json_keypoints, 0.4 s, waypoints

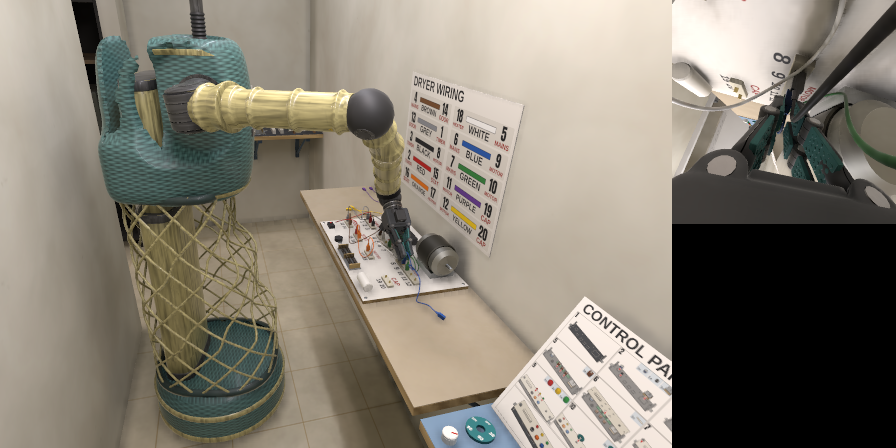R 704 -273 918, 19 -76 -62, 97 24 0, 11. Base. Camera 441 -1426 1589, 3 89 -45, 100 -2 3
{"arm": {"points": [680.5, -181.3, 992.2, 688.6, -276.5, 918.0, 718.5, -269.1, 918.1]}, "base": [0.0, 0.0, 0.000]}

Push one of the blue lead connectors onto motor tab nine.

{"arm": {"points": [679.4, -175.1, 980.2, 690.6, -272.8, 910.3, 715.3, -266.7, 910.3]}}
